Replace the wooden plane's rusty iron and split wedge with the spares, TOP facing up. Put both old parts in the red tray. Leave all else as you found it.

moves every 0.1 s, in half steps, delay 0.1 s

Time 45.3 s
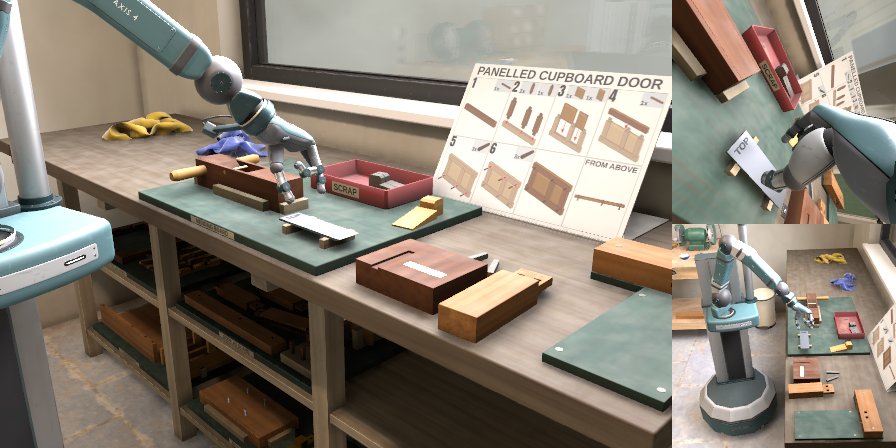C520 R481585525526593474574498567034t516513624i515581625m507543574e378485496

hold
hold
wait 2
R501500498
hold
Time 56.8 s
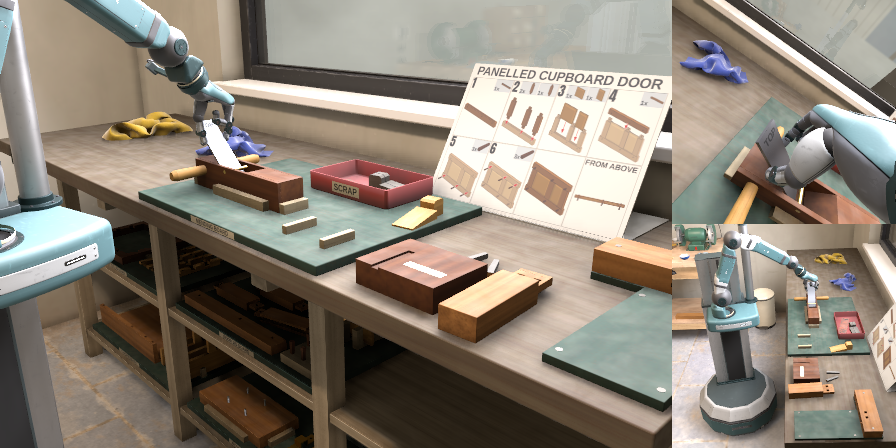C520 R431578604489598515576499565024t513519624i514573625m507545563e371486512

R520526478
R516520480497500498500
R512516484497500498500
R507510491
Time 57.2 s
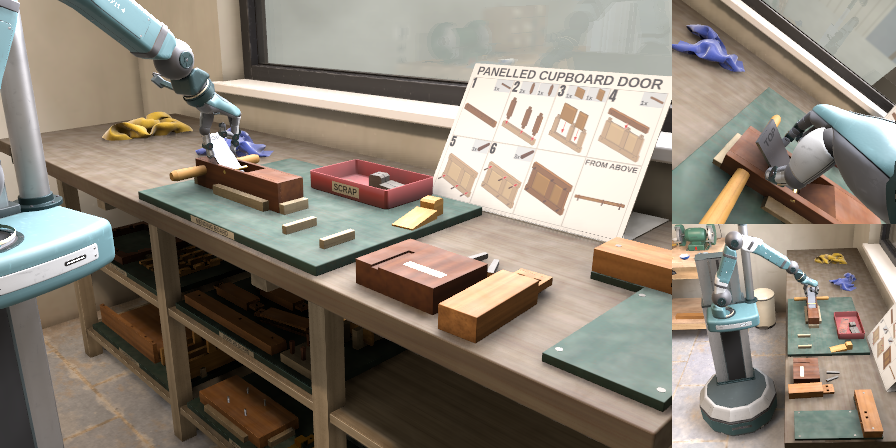C520 R434583601491599513576499565024t513519624i514573625m507545563e373486512

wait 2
Rt503523494i504478494
R501498498t501508499i501492499
R501496498t500499500i500501500
R501492498t499497500i499503500
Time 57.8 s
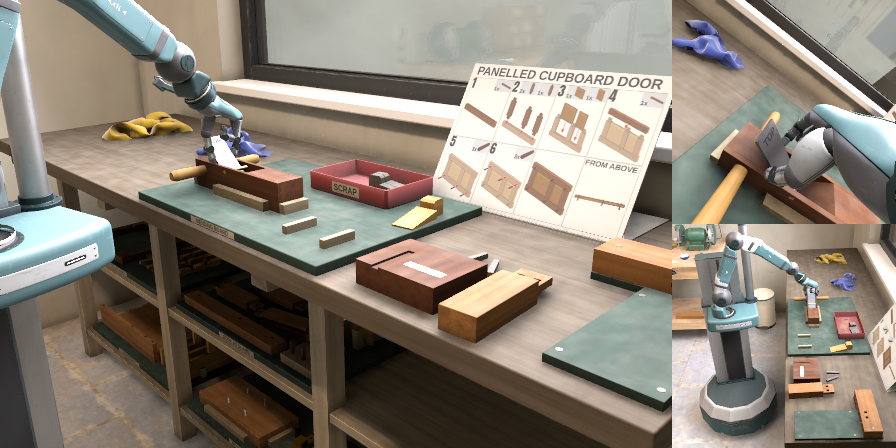C520 R435584600491599512576499565026t514518624i515574626m507545563e373486512

R502478497t500495500i500505500
R505464494500502500500t501494500i500506500m500499505
R521452486502508501500t501497500i500503500m500500506
R543450478500512503500t501500500m500500506
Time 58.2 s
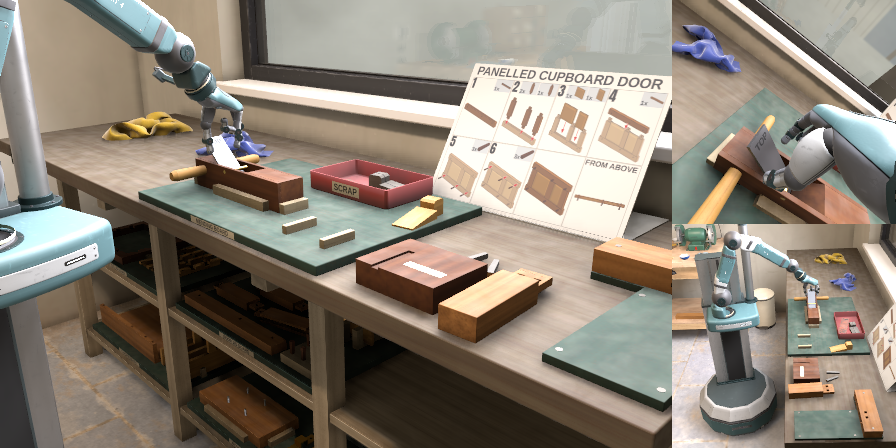C520 R437576598491599513578498563034t514512624i514580626m507544567e372485509

R568474470499520504500i501500500m500500506
R585502460501526506500t501501500m500499505
R594516452503528505500t501501500
R595516448503528505500
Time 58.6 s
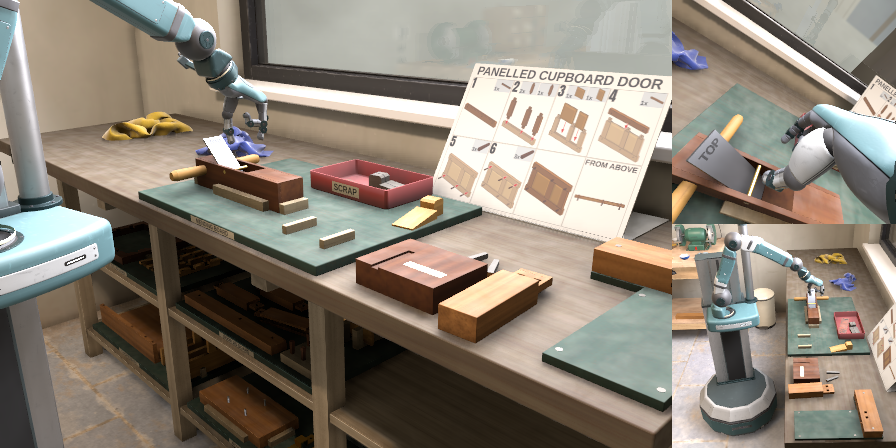C520 R453575591490598516587501549033t515514624i515580626m507543573e377487510

R593516441503528505500
R591516437502528504500
R588516434502528504500
R585514432502528504500
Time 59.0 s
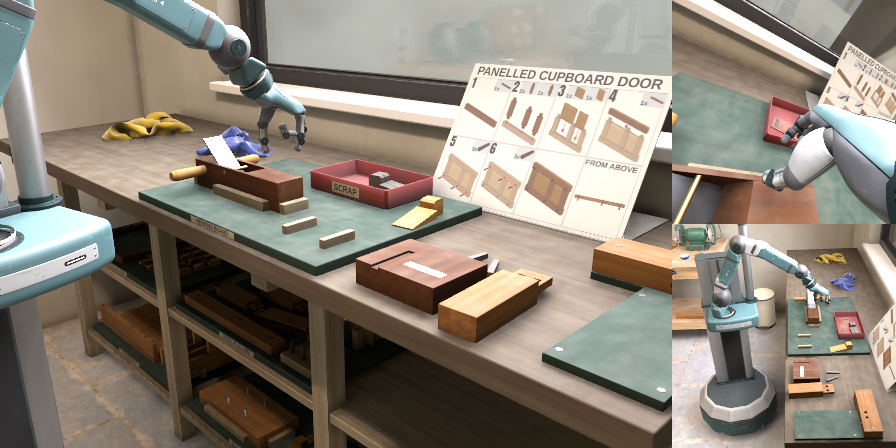C520 R472578578489597520596505529032t515514624i515580626m507543574e385490510

R583516428502526504500
R580516425503526502500
R576514420503526502500
R573514418505526504500
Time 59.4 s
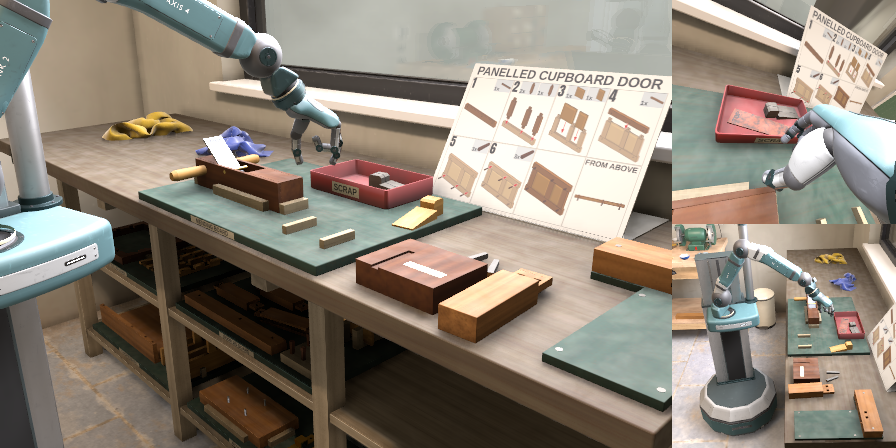C520 R488581565490597524599507512032t515514624i515580626m507543574e392492509

R570514415505526504500
R567516415505526504500
R562514416503524502500
R555512418503522502500
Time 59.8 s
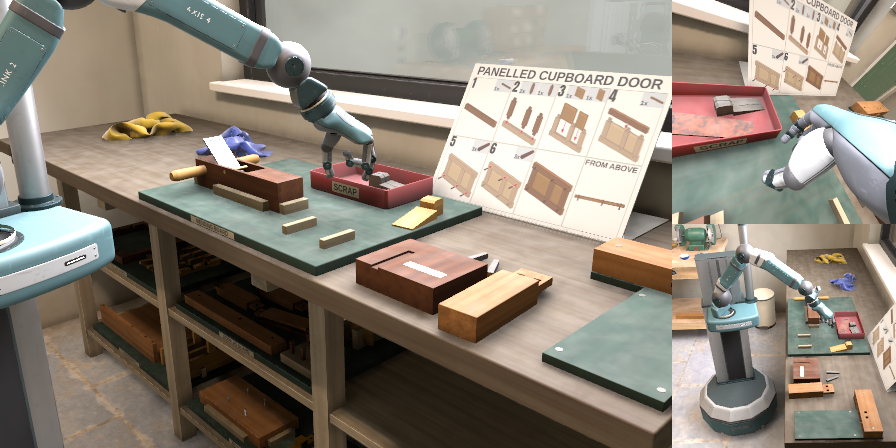C520 R504584546493595529599511490032t515514624i515580626m507543574e402497505

R539510434503518502500
R526506454502512501500
R513502477
R505500491
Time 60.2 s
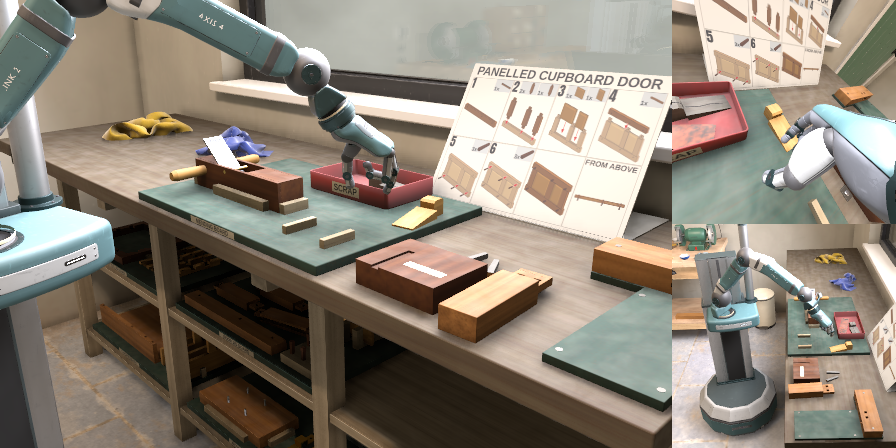C520 R510586536494595531597512481032t515514624i515580626m507543574e405499502

hold
hold
R501520498
R502540497
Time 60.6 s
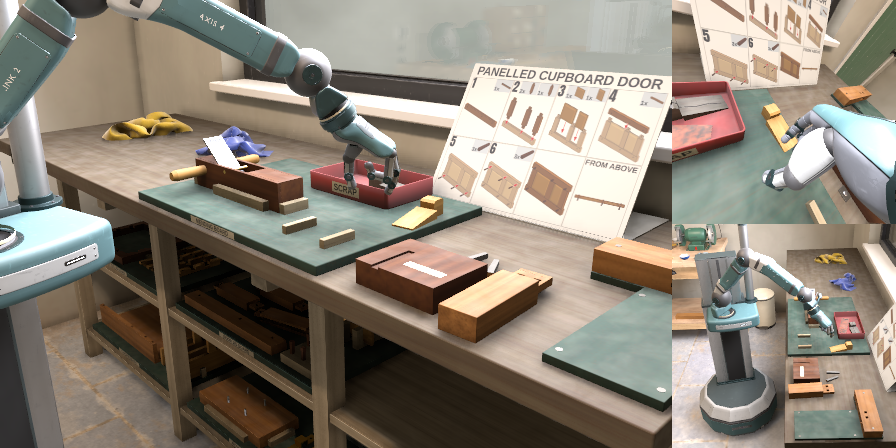C520 R510588536494595531597512481032t515514624i515580626m507543574e406499502

R504550498
R505546497500502500500
R510534490
R515522484500504500500
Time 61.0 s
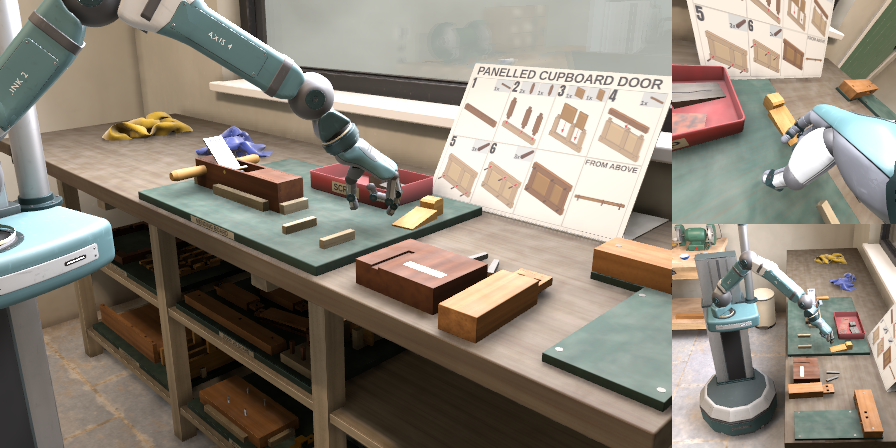C520 R512597535494595531597512480032t515514624i515580626m507543574e410503503

R519510479500504500500
R523502477501504498500
R526500477501506498500
R525498479
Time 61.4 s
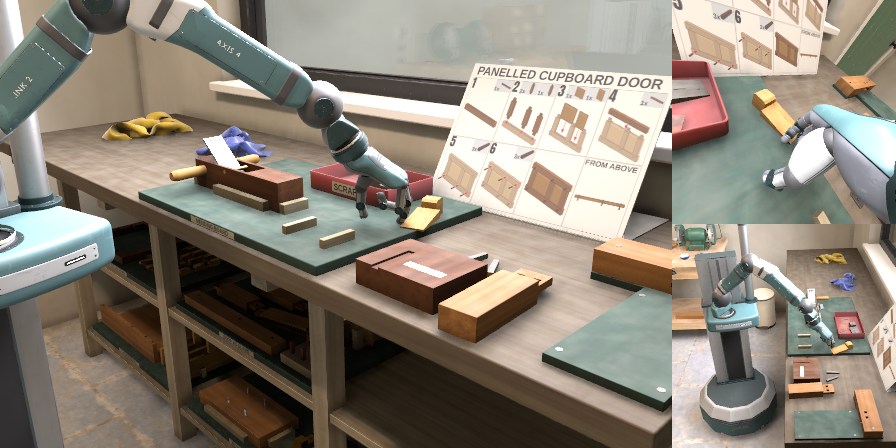C520 R517599530496595531597512477032t515514624i515579626m507543574e413505501

R518484487500502500500
R512466497
R516452512501500498500
R524446527502498497500
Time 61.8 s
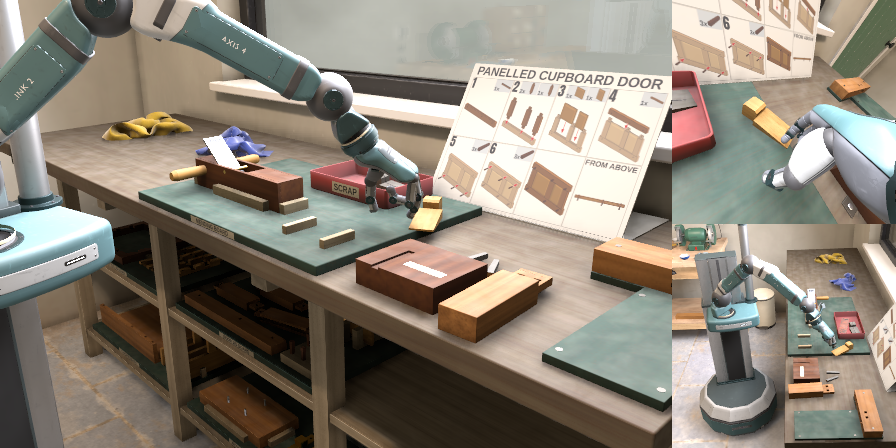C520 R521592530496595532596512476032t515514624i515579626m507543574e414506501

R540460537506502492500
R553480540510506487500
R560492540512506484500
R560492540512506484500
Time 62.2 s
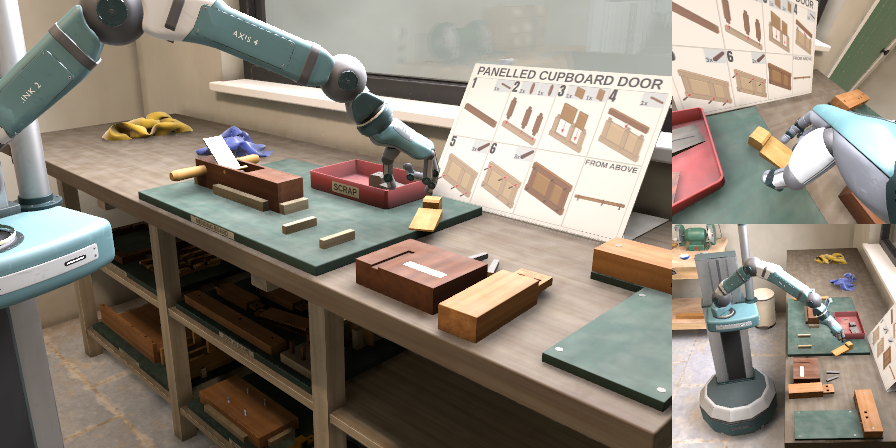C520 R532586538505593537596506474032t515514624i515579626m507543574e418511504

R548494533510506487500
R534496525509504489500
R518498512
R505498504
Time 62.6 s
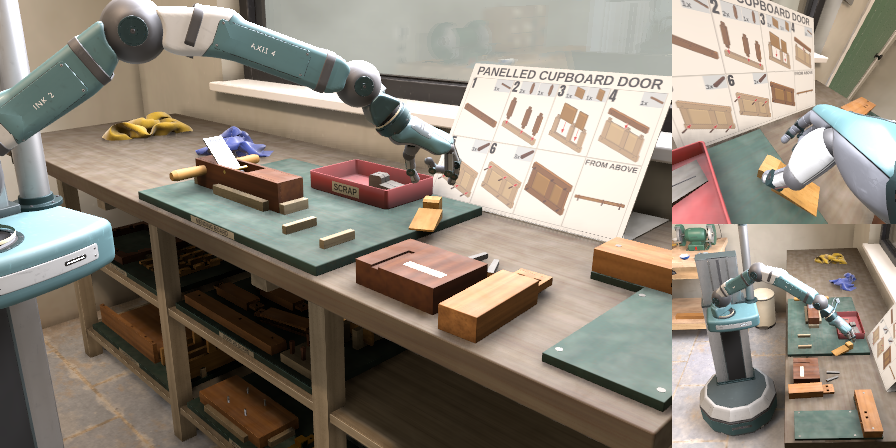C520 R540585544512590542596501471032t515514624i515579626m507543574e422516506

hold
hold
R499514502504504498500
R495530503510508497500
R495544503510508497500
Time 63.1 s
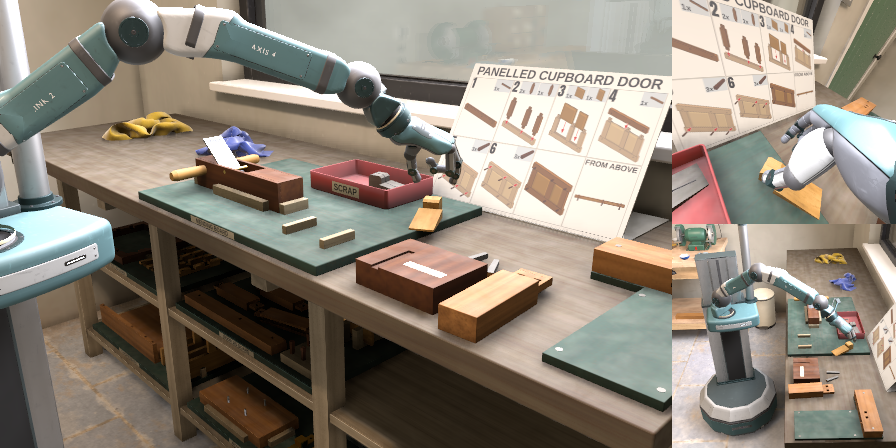C520 R540587544514588544595500469032t515514624i515579626m507543574e422516506

R496548502507504498500
R499544502
R500534500
hold
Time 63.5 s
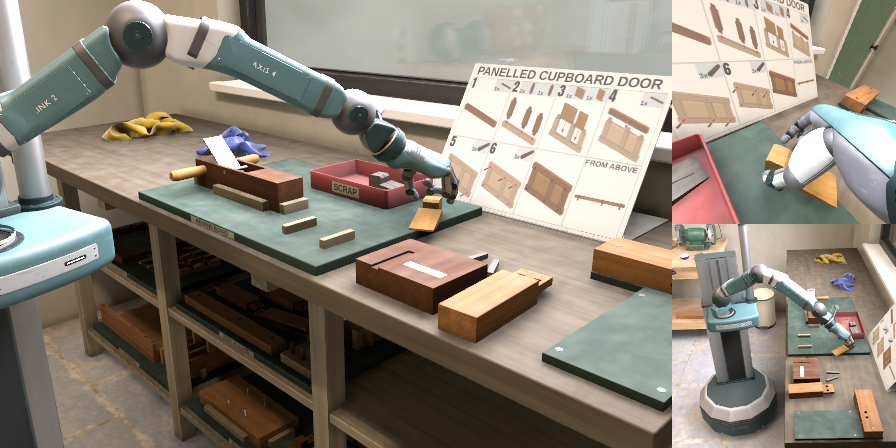C520 R539597545517587547594500467032t515514624i515579626m507543574e424519507

R500506497500500500500
hold
hold
Rt500505500i500495500
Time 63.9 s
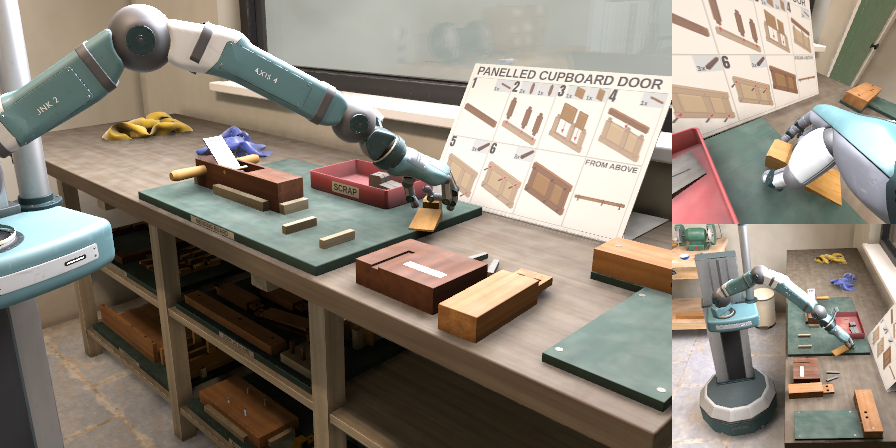C520 R539598545517587547594500466032t515514624i515579626m507543574e424519507

hold
Rt500505500i500495500
Rt500504500i500495500
Rt500504500i500494500
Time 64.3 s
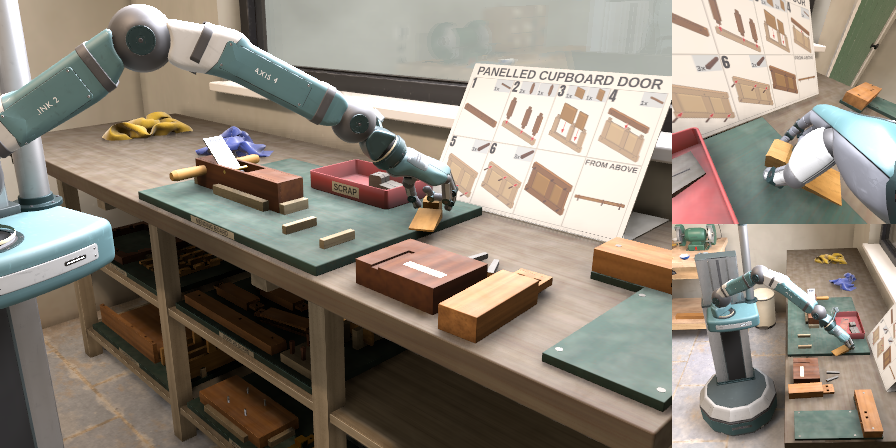C520 R539598545517587547594500466025t515518624i515575626m507543574e424519507

Rt500504500i500494500
Rt500504500i500494500
Rt500505500i500494500
Rt500505500i500494500
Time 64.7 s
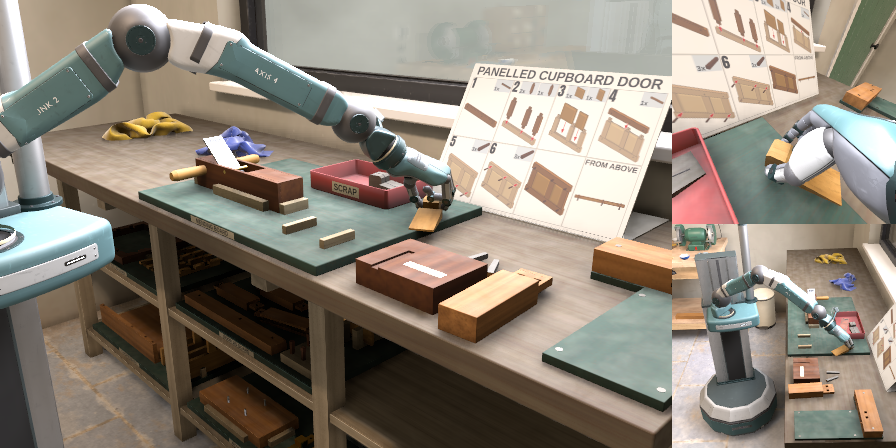C520 R539598545517587547594500466017t515523625i515568626m507543574e424519507

Rt500501499i500497499
R500496500i500498499m500500499
R500480500
R498458499t500502500
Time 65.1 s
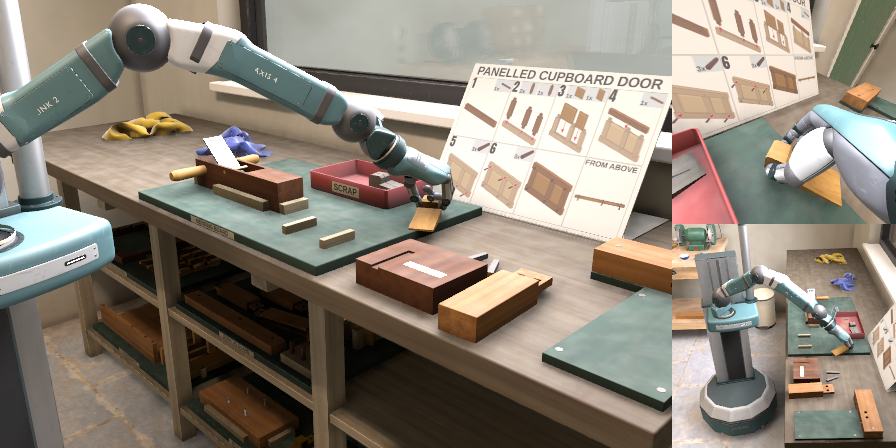C520 R539596545517587547594500466016t515523624i515566625m507543573e423518507

R496436492500502500500
R495420483
R493412479500502500500
R488408480500502500500
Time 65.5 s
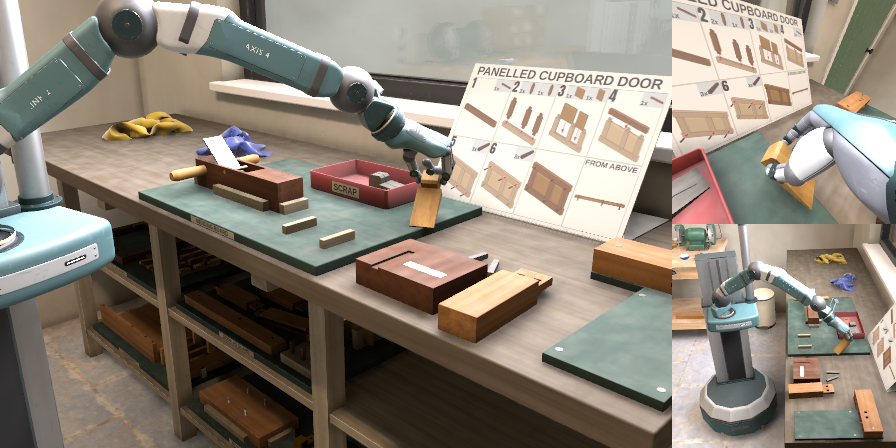C520 R538580542517586547594500465016t515523625i515566625m507543573e419512505

R471410498497496500500
R452416515494490501500
R435430533492484501500
R423444546490480503500
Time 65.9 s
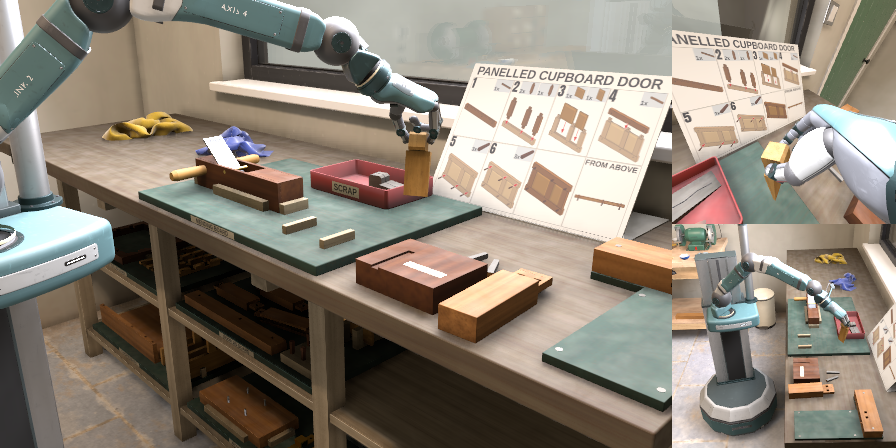C520 R529563544515588545596499471016t515523625i515566625m507543573e409502504

R416454554489478501500
R416460558489476501500
R413470561489474501500
R412480563489474501500
